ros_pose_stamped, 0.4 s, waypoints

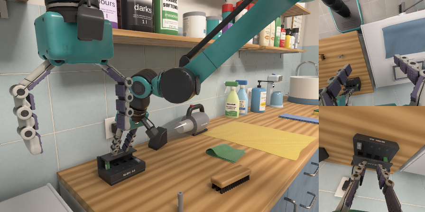R 777 85 93, 52 0 -85, 0 100 0, 30. L 497 318 258, 0 0 -100, 0 100 0, 116. Camera 216 438 362, 71 -67 -20, -69 -72 -2
right_pose: {position: {x: 0.7774, y: 0.0854, z: 0.0927}, orientation: {x: 0.002, y: 0.963, z: 0.000, w: 0.271}}
right_gripper: {position: 0.0301}
left_pose: {position: {x: 0.4966, y: 0.3184, z: 0.2584}, orientation: {x: 0.000, y: -1.000, z: 0.000, w: 0.000}}
left_gripper: {position: 0.1160}

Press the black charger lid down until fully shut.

right_pose: {position: {x: 0.7775, y: 0.0854, z: 0.1020}, orientation: {x: 0.002, y: 0.964, z: 0.000, w: 0.266}}
right_gripper: {position: 0.0703}
left_pose: {position: {x: 0.4981, y: 0.3185, z: 0.2575}, orientation: {x: 0.000, y: -1.000, z: 0.000, w: 0.000}}
